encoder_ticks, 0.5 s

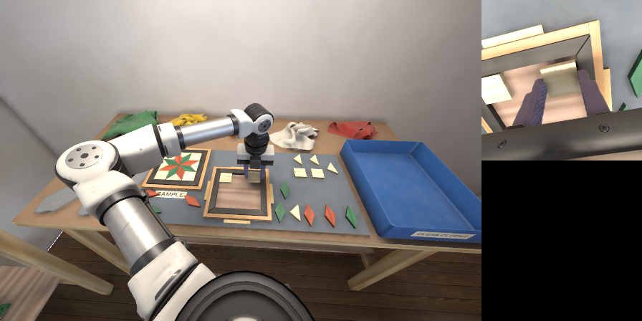R joints -56 99 89 117 81 86 121, 677 -21 54, 1 -1 -100, -1 -100 1, 41. Torso joints 552. Base. Camera 251 4 546, 71 3 -71, 5 -100 0
1407,3176,3056,3376,2974,3031,3419,41,552,0,0,2048

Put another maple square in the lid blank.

1495,3154,3092,3196,2824,3157,3508,38,552,0,0,2048
